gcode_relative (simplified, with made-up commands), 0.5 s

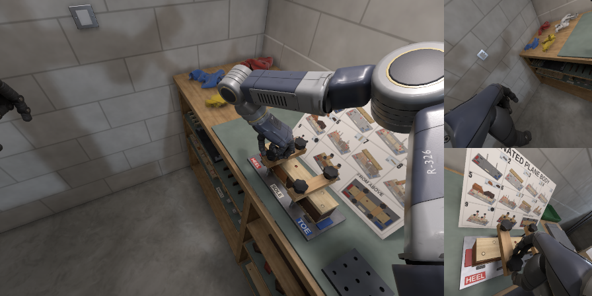R 531 -147 143, 0 0 -100, -25 -97 0, 32, tips 7 23 123, 24 70 125, 6 70 125, -10 43 56, -22 42 51. L 402 383 341, 0 0 -100, -100 0 0, 44, tips 15 -6 124, 15 -87 125, 6 -44 74, -10 -40 66, -21 -39 59. Base. Head 0 46. Camera 114 2 592, 69 0 -72, 0 -100 0

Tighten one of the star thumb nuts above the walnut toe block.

T1 G91 G1 X-1.3 Y-0.8 Z14.4 A-0.1 B-0.2 C35.4 S49.0
T1 M100 (thumb) 5.6 -3.7 1.3
T1 M100 (index) 0.1 4.3 0.5
T1 M100 (middle) -0.2 6.7 0.0
T1 M100 (ring) 0.6 -2.0 8.0
T1 M100 (little) 0.2 -1.6 5.1
